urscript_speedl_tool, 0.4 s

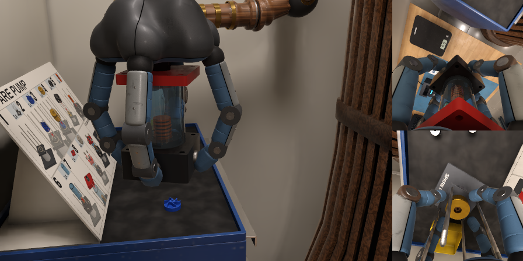R -114 300 977, 1 100 0, -90 0 43, 66, tips 0 -43 179, 42 0 179, 0 42 179, -42 0 179. L -40 155 392, 0 100 0, 19 0 98, 65, tips 0 41 179, 42 0 178, 0 -44 178, -43 0 178. Base. Camera 382, -1 31 95, 100 2 0

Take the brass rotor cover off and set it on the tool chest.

speedl(in_tool([0.001, 0.002, 0.009, 0.00, 0.00, 0.00]), a=5) # right
rq_move(188) # right
set_thumb([0.000, 0.021, 0.000]) # right
set_index([-0.022, 0.000, -0.001]) # right
set_middle([0.000, -0.022, -0.001]) # right
set_ring([0.022, 0.000, -0.001]) # right
speedl(in_tool([0.000, 0.000, 0.000, 0.00, 0.00, 0.00]), a=5) # left
rq_move(189) # left
set_thumb([0.000, 0.000, 0.000]) # left
set_index([0.000, 0.000, 0.000]) # left
set_middle([0.000, 0.000, 0.000]) # left
set_ring([0.000, 0.000, 0.000]) # left
set_base([0.000, 0.000, 0.000])
